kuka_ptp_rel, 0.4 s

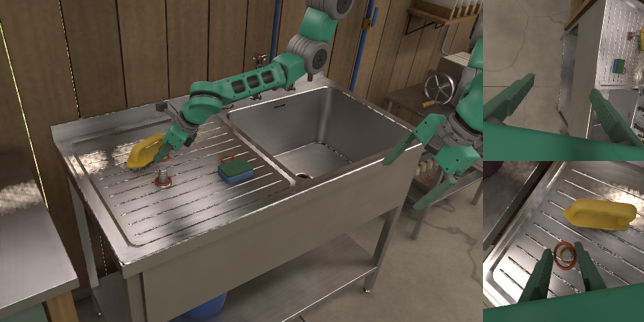R joints 34 -22 30 82 129 83 33, 320 -580 98, 4 -55 -83, -100 -7 0, 39. L joints -12 9 21 86 148 145 -84, 478 37 283, -2 -41 -91, -75 -60 29, 104. Torso joints 558. Base. Camera 1244 -138 800, -80 -18 -57, -26 96 6

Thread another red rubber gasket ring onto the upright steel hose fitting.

R: PTP_REL {A1 -0.09, A2 0.74, A3 -1.07, A4 -1.35, A5 0.32, A6 -1.83, A7 1.60}
R: GRIP(38.4)
